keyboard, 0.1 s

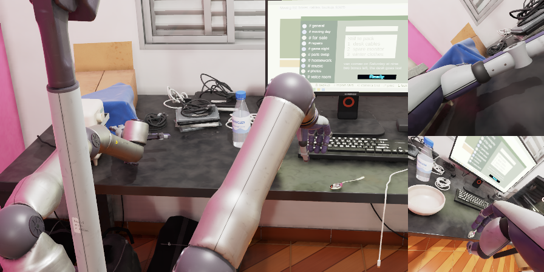R 262 769 1464, 4 100 6, 53 -7 84, 32, tips 17 27 137, 25 76 138, 5 76 138, -14 77 133. L -302 932 1829, -13 93 34, 35 36 -87, 106, tips 135 -3 36, 34 -160 104, 6 -158 122, -22 -160 106. Camera 1675, -2 43 90, 100 5 0

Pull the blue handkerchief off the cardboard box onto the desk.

R> x1 L> a2 f8
